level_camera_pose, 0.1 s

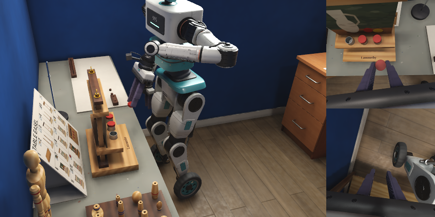R -78 1261 2004, 0 100 0, 47 0 -88, 36. L -117 730 1191, -34 93 -16, -41 1 91, 32. Base. Camera 1728, 1 54 84, 100 -3 0
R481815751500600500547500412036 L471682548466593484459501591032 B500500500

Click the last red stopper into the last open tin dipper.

L468682540466593484459501591000
